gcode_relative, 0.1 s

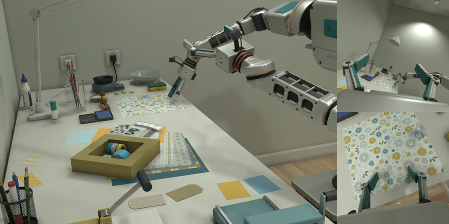R 546 -732 18, 51 -10 -86, -19 -98 0, 100. L 606 -65 408, 27 -91 31, -96 -23 16, 144. Camera 1069 1206 605, -24 -92 -31, -96 27 -6

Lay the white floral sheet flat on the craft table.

T2 G91 G1 X22.2 Y3.7 Z-21.4 A3.4 B1.4 C3.6 S144.0
